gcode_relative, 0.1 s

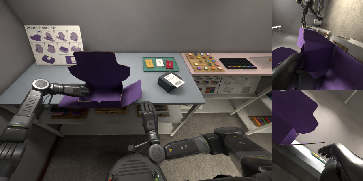R 375 -76 801, 77 3 -64, 64 2 77, 96, tips 15 -11 123, 21 105 124, 4 105 125, -13 106 122, -28 103 103. L 543 284 801, 54 -32 -78, 32 94 -16, 0, tips 18 -43 123, 24 -55 126, 4 -54 125, -12 -54 121, -29 -54 110. Base. Head -5 47. Camera 103 -8 1340, 63 -6 -77, -8 -100 0

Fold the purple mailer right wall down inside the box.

T1 G91 G1 X3.8 Y5.6 Z3.9 A0.1 B0.8 C0.5 S96.0
